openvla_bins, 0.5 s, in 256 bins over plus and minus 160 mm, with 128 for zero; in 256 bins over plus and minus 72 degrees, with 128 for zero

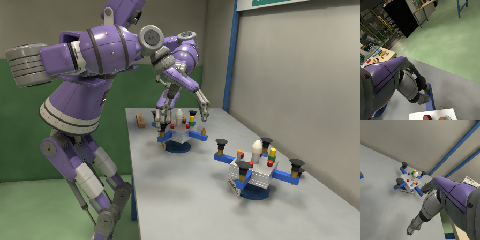R 11 -18 766, -6 95 31, 99 10 -10, 96, tips 15 -12 123, 21 106 124, 4 106 125, -13 107 122. L -67 21 1015, -7 95 31, 29 -28 92, 37, tips 15 -11 125, 15 -82 125, 6 -44 74, -10 -40 66. Base. Camera 468, 6 -95 -31

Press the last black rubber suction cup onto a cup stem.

128 128 128 128 128 128 255 128 128 128 128 128 128 128 128 128 128 128 128 172 74 133 129 114 123 99 128 128 128 128 128 128 128 128 128 128 128 128 128 128 128
